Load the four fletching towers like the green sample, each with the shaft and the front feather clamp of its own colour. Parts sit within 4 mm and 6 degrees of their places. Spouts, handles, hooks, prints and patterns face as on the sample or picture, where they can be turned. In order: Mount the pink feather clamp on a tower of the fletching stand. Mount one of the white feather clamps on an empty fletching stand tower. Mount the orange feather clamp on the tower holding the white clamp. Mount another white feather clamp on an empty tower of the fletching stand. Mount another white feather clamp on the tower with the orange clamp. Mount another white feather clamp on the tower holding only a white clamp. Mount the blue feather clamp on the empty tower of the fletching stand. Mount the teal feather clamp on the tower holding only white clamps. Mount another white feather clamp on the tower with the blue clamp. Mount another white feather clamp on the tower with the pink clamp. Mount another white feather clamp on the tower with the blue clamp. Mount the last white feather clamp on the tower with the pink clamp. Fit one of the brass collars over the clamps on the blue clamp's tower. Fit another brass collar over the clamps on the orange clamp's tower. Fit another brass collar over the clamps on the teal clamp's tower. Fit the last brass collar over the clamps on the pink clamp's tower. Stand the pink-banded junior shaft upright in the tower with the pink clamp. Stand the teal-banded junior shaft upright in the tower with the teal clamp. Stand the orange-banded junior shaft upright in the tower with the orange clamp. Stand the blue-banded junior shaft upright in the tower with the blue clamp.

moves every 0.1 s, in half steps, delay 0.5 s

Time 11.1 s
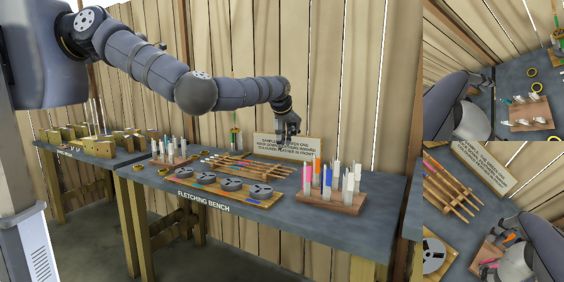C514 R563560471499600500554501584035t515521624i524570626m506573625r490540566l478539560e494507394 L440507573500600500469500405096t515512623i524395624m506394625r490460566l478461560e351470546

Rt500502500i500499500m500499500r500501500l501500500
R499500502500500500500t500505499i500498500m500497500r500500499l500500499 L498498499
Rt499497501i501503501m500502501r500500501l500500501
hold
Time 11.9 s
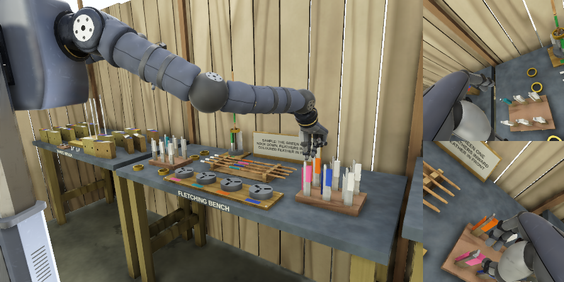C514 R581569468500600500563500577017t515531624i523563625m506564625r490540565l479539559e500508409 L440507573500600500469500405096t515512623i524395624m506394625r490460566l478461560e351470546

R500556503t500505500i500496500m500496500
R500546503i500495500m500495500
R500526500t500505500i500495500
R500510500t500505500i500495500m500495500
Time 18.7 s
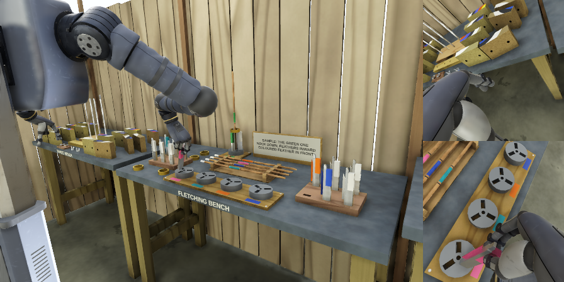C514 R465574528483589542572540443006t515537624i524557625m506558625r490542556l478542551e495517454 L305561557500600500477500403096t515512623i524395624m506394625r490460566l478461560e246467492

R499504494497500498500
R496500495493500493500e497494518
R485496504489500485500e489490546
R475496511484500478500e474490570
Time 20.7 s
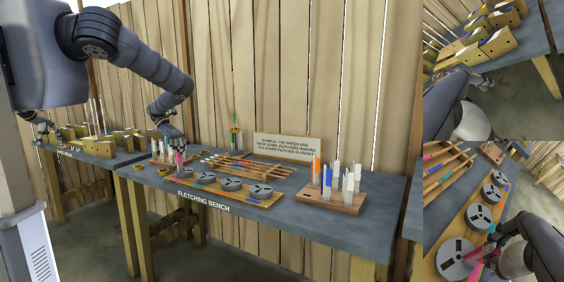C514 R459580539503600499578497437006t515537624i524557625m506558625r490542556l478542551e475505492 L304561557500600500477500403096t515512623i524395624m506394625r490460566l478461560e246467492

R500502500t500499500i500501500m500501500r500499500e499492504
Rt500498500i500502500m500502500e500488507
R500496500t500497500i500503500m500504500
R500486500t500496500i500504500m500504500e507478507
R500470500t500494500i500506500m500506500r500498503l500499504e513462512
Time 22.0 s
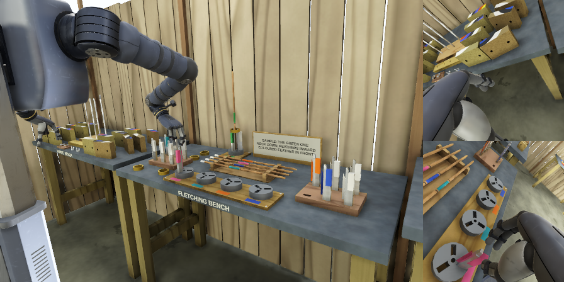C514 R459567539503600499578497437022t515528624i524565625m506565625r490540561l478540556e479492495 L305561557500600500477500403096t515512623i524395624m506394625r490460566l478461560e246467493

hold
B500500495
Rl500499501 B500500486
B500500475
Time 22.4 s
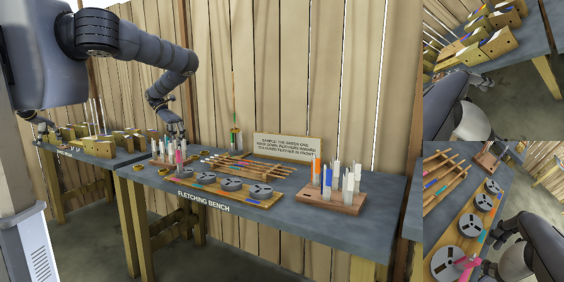C514 R459563539503600499578497437022t515528624i523566625m506565625r490541565l478540558e480485497 L304561557500600500477500403096t515512623i524395624m506394625r490460566l478461560e246467493

R504502498 L504498501 B500500465
B500500455
B500500447
B500500439
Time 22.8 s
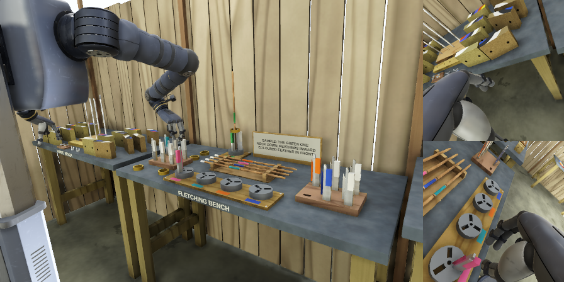C514 R460563538503600499577497437022t515528624i523566625m506565625r490541566l479540559e481485496 L305561558500600500476500403096t515512623i524395624m506394625r490460566l478461560e247467493

L502500501 B500500433
R501500498 B500500427
B500500424
B500500420
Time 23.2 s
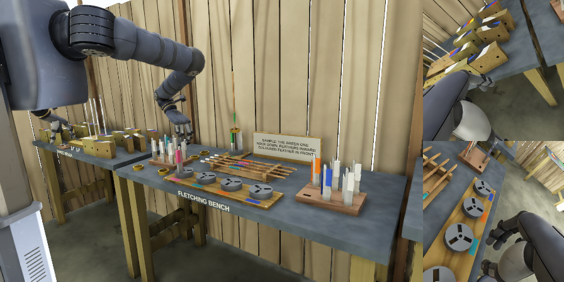C514 R471563527503600499570497428022t515528624i523566625m506565625r490541566l478539560e486485486 L320561565500600500466500406096t515512623i524395624m506394625r490460566l478461560e253467505

R501498498 B500500418
B500500417
B500500419
B500500421
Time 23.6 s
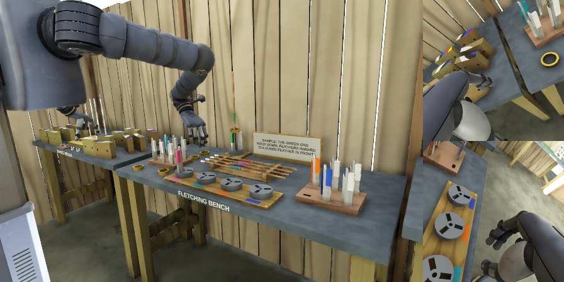C514 R488563505503600498554497416022t515528624i523566625m506565625r490541566l478539560e494485463 L348561573500600500447500415096t515512623i524395624m506394625r490460566l478461560e269467527

B500500424
B500500428
B500500435
L498500499 B500500442
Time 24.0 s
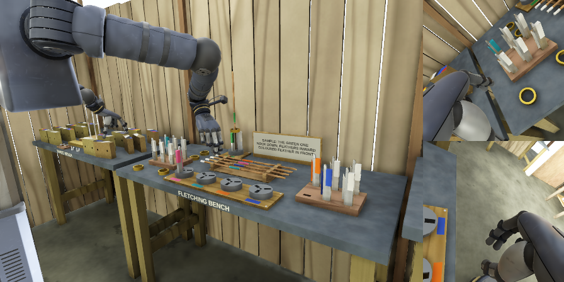C514 R503563475502600497532497405022t515528624i523566625m506565625r490541566l478539560e498485433 L382561575500600500428500430096t515512623i524395624m506394625r490460566l478461560e295467549

R499500502 B500500450
L497500500 B500500458
B500500468
R499500502 B500500478
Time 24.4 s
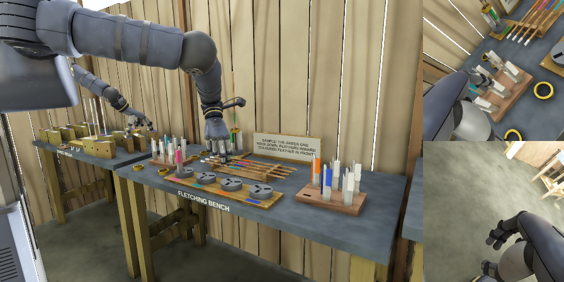C514 R509563446501600497511497401022t515528624i523566625m506565625r490541566l478539560e495485404 L413561569500600500415500448096t515512623i524395624m506394625r490460566l478461560e323467564

L497500500 B500500488
R499500504 L496500502 B503500496
B511500500
B524500501
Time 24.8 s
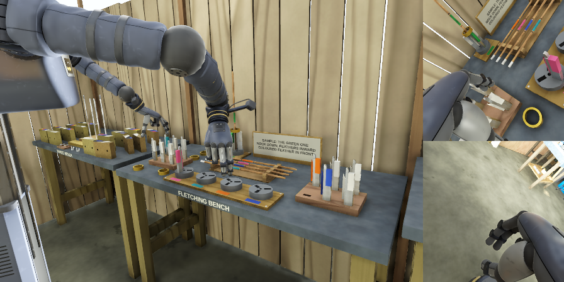C514 R509563427501600497496497400022t515528624i523566625m506565625r490541566l478539560e489485386 L432561562500600500408500460096t515512623i524395624m506394625r490460566l478461560e344467570

B537500501
B548500500
B556500500
B561500499
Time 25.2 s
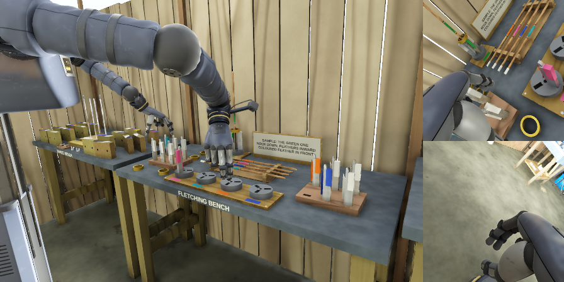C514 R509563423501600497493497400022t515528624i523566625m506565625r490541566l478539560e487485382 L436561560500600500407500463096t515512623i524395624m506394625r490460566l478461560e350467571

B565500499
R498498499 B565500499
B563500500
B558500500
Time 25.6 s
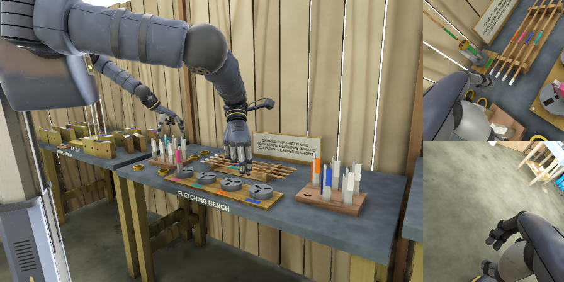C514 R525563428501600497493497400022t515528624i523566625m506565625r490541566l478539560e501485386 L452561565500600500407500463096t515512623i524395624m506394625r490460566l478461560e363467575

B552500500
R496498499500500500500 B542500499
R494496498 B530500499
B517500500
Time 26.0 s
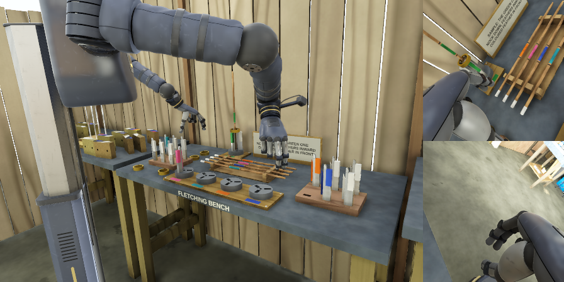C514 R552563436501600497493497400022t515528624i523566625m506565625r490541566l478539560e526485394 L478561573500600500407500463096t515512623i524395624m506394625r490460566l478461560e389467583

B506500502
B500500511
B499500525
R498500503 B500500541
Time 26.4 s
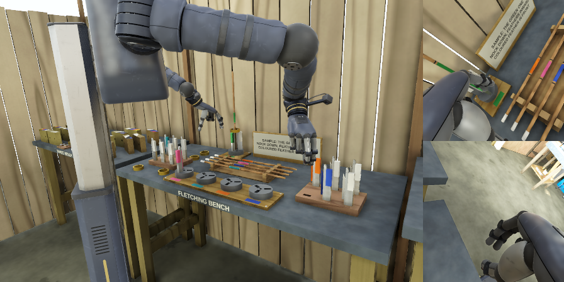C514 R572564442500600497493497400022t515528624i523566625m506565625r490541566l478539560e548485400 L499561579500600500407500463096t515512623i524395624m506394625r490460566l478461560e411467589

L499502504 B500500553
B500500562
R499498502 B500500569
L496498499 B500500574
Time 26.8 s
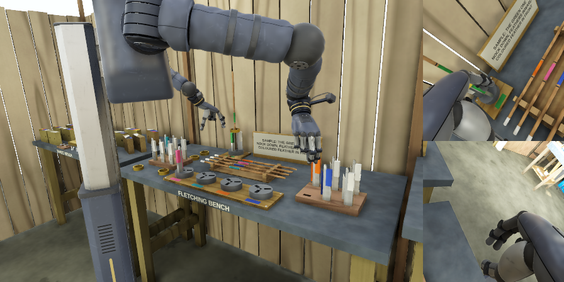C514 R574563444501600497495497400022t515528624i523566625m506565625r490541566l478539560e552485402 L498561581500600500408500462096t515512623i524395624m506394625r490460566l478461560e414467590

B500500575
R500500500 L498500499 B500500572
B500500567
B500500559
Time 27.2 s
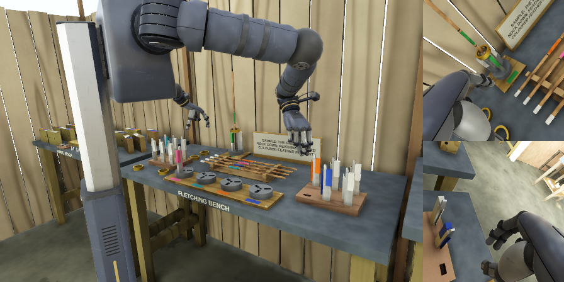C514 R574563467501600497511497401022t515528624i523566625m506565625r490541566l478539560e558485419 L477561589500600500415500447096t515512623i524395624m506394625r490460566l478461560e394467585

B500500548
L501498498 B500500535
R502500497 L504498498 B500500520
hold
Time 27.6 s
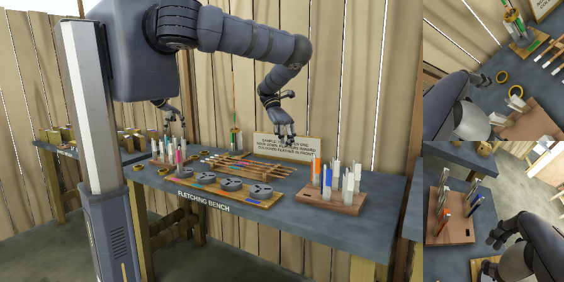C514 R567563496502600497532497405022t515528624i523566625m506565625r490541566l478539560e563485446 L446561594500600500428500430096t515512623i524395624m506394625r490460566l478461560e366466572

R505500496 L506500499
R502500497
hold
hold
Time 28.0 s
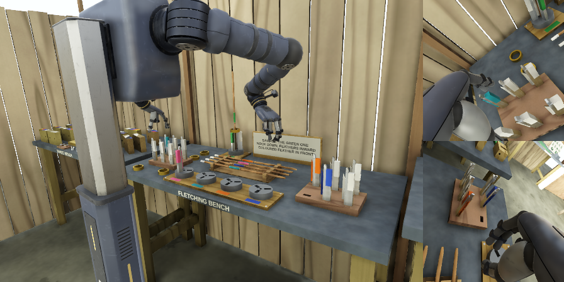C514 R560563513502600497544497410022t515528624i523566625m506565625r490541566l478539560e562485465 L427561594500600500438500421096t515512623i524395624m506394625r490460566l478461560e349466560

hold
hold
hold
R506502495500492500500e504486498 L509504491t500494501i500510501m500507500
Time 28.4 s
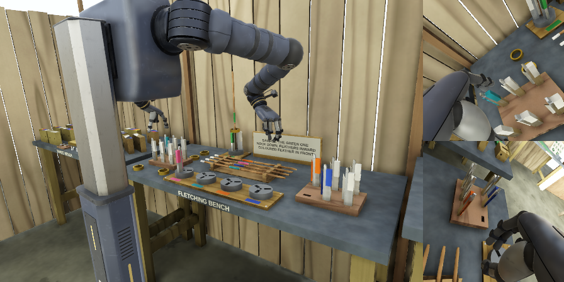C514 R561563512502600498545497411022t515528624i523566625m506565625r490541566l478539560e562485466 L428561594500600500439500421096t515512623i524395624m506394625r490460566l478461560e348467560

R511502491500480500500e508474496 L519508484t500488501i500515501m500512500
R524502483500462500500e517470480 L537516470500502500500i500514500m500512500
R535504476502446501500e524474463 L550524457t500487500i500511500m500512500
R544506470502434501500 L559528449500502500500t500487500i500512500m500512500
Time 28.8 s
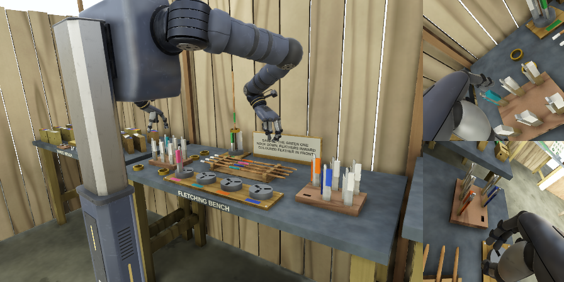C514 R560563512502600498545497411022t515528624i523566625m506565625r490541566l478539560e562485466 L427561594500600500439500421096t515512623i524395624m506394625r490460566l478461560e348467560

R547508465500428503500 L559524449t500486500i500513500m500512500
R547508465499426502500e530478421 L545518461t500487500i500512500m500512500
R547508465500426500500 L526512477500502500500t500489500i500512500m500512500
R546508467502426501500 L510506490t500490500i500512500m500512500
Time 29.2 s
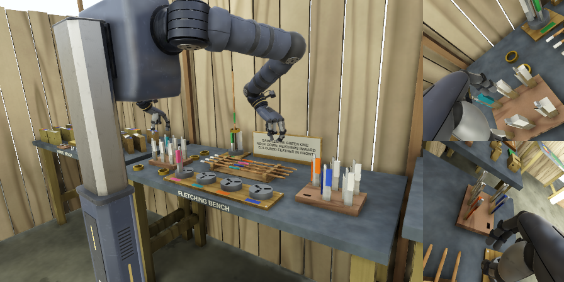C514 R564564510503600498562497421022t515528624i523566625m506565625r490541566l478539560e564481464 L433564589500600500438500422078t515501624i524410625m506406625r490460566l478461560e350469562

R546506467502424501500 Lt500491500i500505500m500512500
R546506467500424500500e510488397 Lt500491500i500504500m500505500
R546508467500424500500e503500386 Lt500497500m500505500
R547510465499426502500e495508388 Lt500497500i500502500
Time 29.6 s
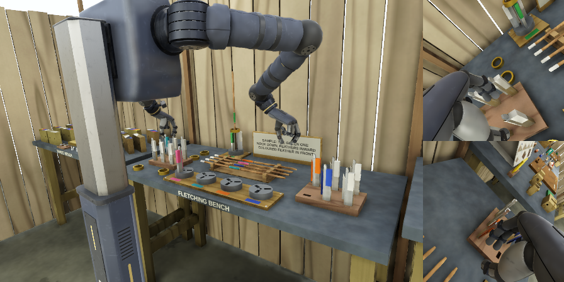C514 R574565503502600499593498463022t515528624i523566625m506565625r490541566l478539560e570476450 L444569580500600500437500422047t515485624i524425625m506420625r490460566l478461560e358478568

R547508465499426502500e487512395 Li500502499m500503499r500499500
R545506468502430501500e482516408 Lt501492498i499505499m500505498r500499498l501499498
R542506473502438501500e483516431 Lt500498500i500501500m500501500r500499500l501500500
R532504479500456500500e489508460 Lt500494499i500502500m500502500r500500499l500500499
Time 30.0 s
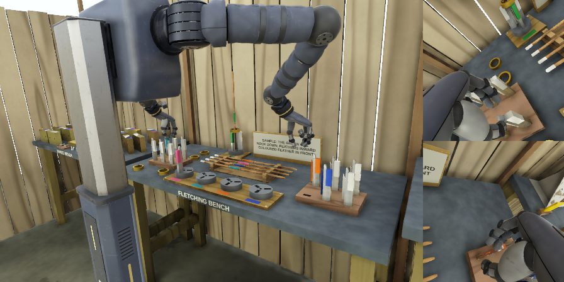C514 R584567496501600500598499518022t515528624i523566625m506565625r490541566l478539560e574472430 L444569579500600500437500422027t515474624i524433626m506432625r490460566l478461560e359480569

R521502488501474498500 Lt499503501i500497501m501497501r500500501l500500501
R511500495501488498500
hold
hold
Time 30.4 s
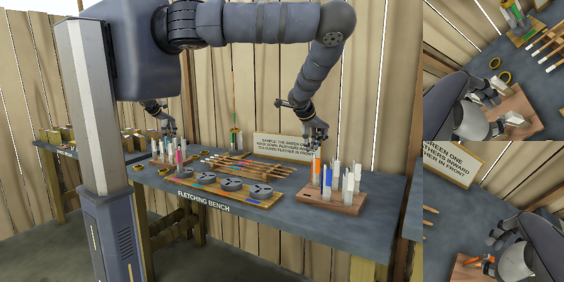C514 R593569489500600500576500565022t515528624i523566625m506565625r490541566l478539560e572474409 L444569579500600500437500422018t516470624i523437625m506437624r490460565l479461559e359479569

hold
R498514499 L502514501
R497530500500500503500 L502530501
R498548503 L503548500
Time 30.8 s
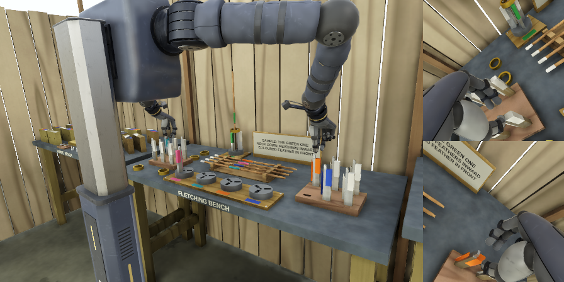C514 R597569487500600500563500578022t515528624i523566625m506565625r490541566l478539560e570474403 L444569580500600500437500422021t515471624i523435626m507435625r490460566l479461559e359480568

R499556504t500504500i500496500m500496500 L503556500t500495500i500505500m500504500
R500546500t500505500i500495500m500495500 L500546500t500494500i500506500m500505500
R500526500i500495500m500495500 L498526499i500506500
R498510499t500504500i500495500m500495500 L500510497t500495500i500507500m500505500
Rt500504500i500495500m500495500 Lt500496500i500506500m500505500
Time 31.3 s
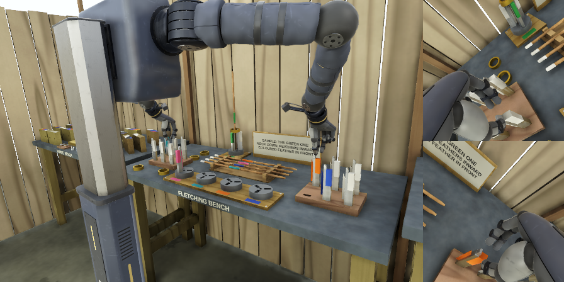C514 R596572487500600500563500578022t515528624i523566625m506565625r490541566l478539560e570476404 L444572580500600500437500422022t515472624i523434626m507434625r490460566l479461560e360481569

Rt500504500i500495500m500495500 Lt500498500m500505500
Rt500499500i500494500m500499500 L499500502t500500499i500501499m500505500
Rt501509497i499496498m500496498r500500499l501501499 Lt501492498i499505498m499502499
Rt502519493i498492497m499492496r500500497l501500497 Lt502482494i498509497m499506497r500500498l500500498
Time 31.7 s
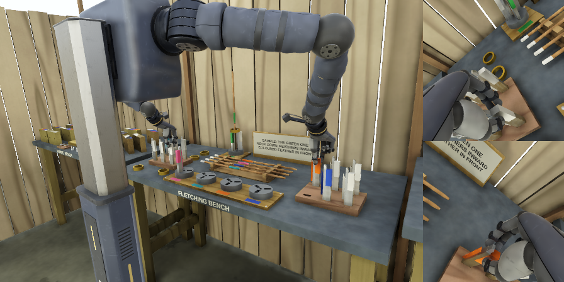C514 R596581487499600500563501578014t515532624i523561625m506561625r490541566l478539560e570481408 L445581580500600500437500422013t515467624i523440626m507438625r490460566l479461560e363486570

Rt503528489i498490495m499489494 Lt503473489i498513495m499509494r500500497
Rt503526489i498489495r500500497l501500497 L500494500t503473489i497515494m499511494l501500497
Rt503525490i498487495m500488494r500500497l501500497 L500488500r500500497
L500472500r500500497l501499498
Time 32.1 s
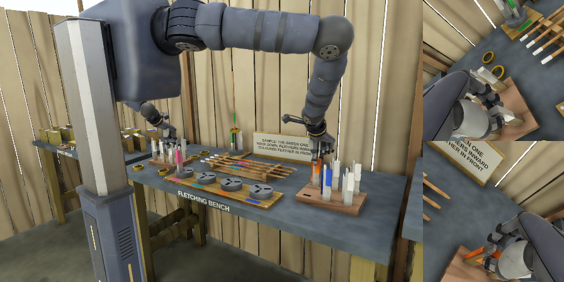C514 R596582487499600500563500578009t515533625i524557626m506557626r490541566l478539560e570481408 L445581580500600500437500422009t515467625i524443626m507443626r490460566l479461560e363487570

Rm499488494r500500497l500500498 L501460498l501500498
Ri497488495r500500497l500500498 L505452494500508503500r500500497l500500498
L509450487500518503500
Rr500501497l500501498 L521460478499536504500r500499497l500500498
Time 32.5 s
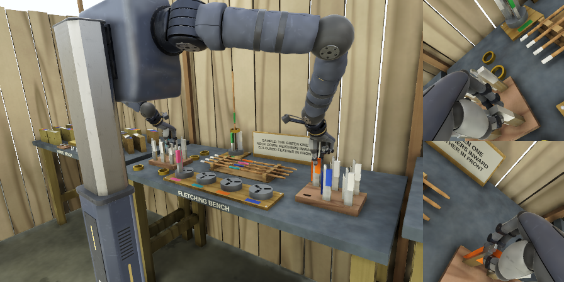C514 R596582487499600500563500578006t515536624i524557625m506557625r490540563l479539557e570482408 L445581580500600500437500422006t515465624i524444626m507443625r490460563l479461557e363486570

L529476467498552506500
L536490457499566509500r500499498l500499498e518494513
L540498452500572510500
Rr499501499l500501499 L543500450500576510500
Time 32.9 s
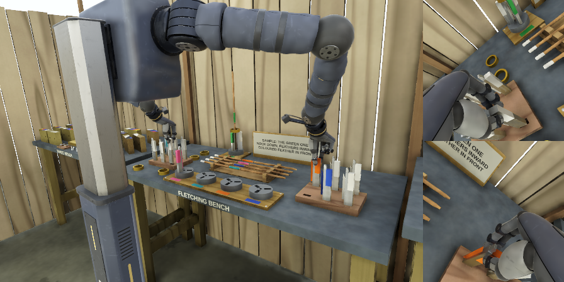C514 R596582487499600500563500578006t515536624i524556626m506557625r490540560l479539554e570481408 L445574579499600500435500424006t514464624i523444626m506443625r490460560l479460555e361483569

L542502449500576510500r499499499l500499499
L542500449504576508500
Rt502525490r500502499l500501500 L539500449504576508500
L540500448504576508500
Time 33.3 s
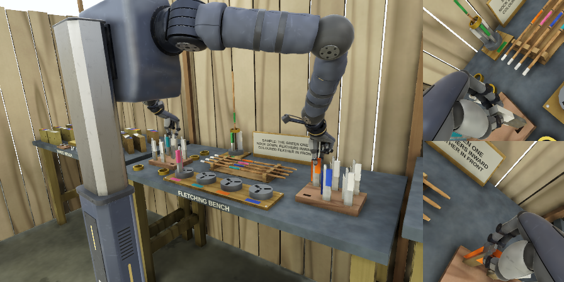C514 R596582487499600500563500578006t515536624i523557625m506556625r490541557l479540552e570481408 L450568572495600500413496451006t514464624i523444626m506443625r490459558l479460553e361480570

L539500449507576507500e580498533
L539500449508576506500
L539500449509576504500
L537500448508576503500
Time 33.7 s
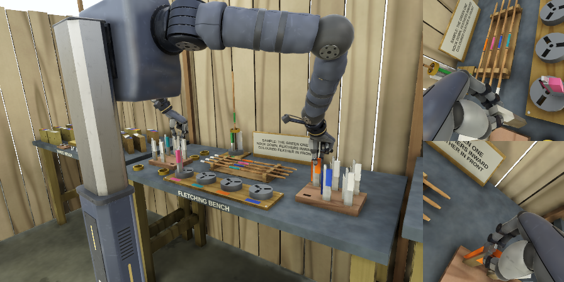C514 R596582487499600500563500578006t515536624i523557625m506556625r490542556l478541551e570481408 L459568562489599506401489503006t514464624i523444626m506443625r490458556l478459552e370482575

L537500448509576501500
L536500450510576500500
L536500450510576500500e595496505
L536500450508576499500
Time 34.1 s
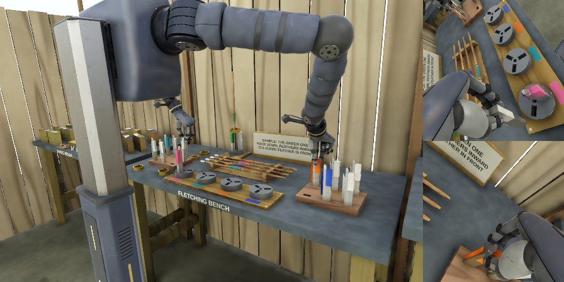C514 R596582487499600500563500578006t515536624i523557625m506557625r490543556l478542551e570481408 L468568552491598517418483555006t514464624i523444626m506443625r490458556l478459551e386482582

L536500450508576496500
L535502451508576496500
L537500453507576493500
L537500453506576492500e582500478
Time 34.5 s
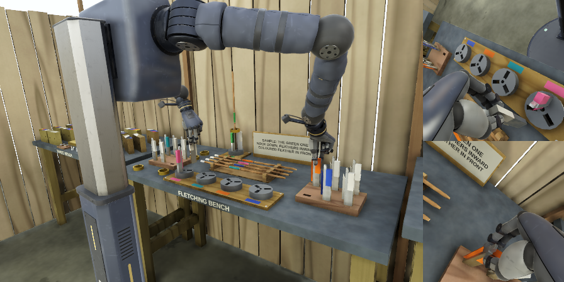C514 R596582487499600500563500578006t515536624i523557625m506557625r490543556l478542551e570481408 L476568541501596526460476588006t514464624i523444626m506443625r490458556l478459551e405483585

L536500454506576492500e580498474
L536500454506574492500e578498470
L536502454503574492500e569502469
L536504457501572491500e562504468
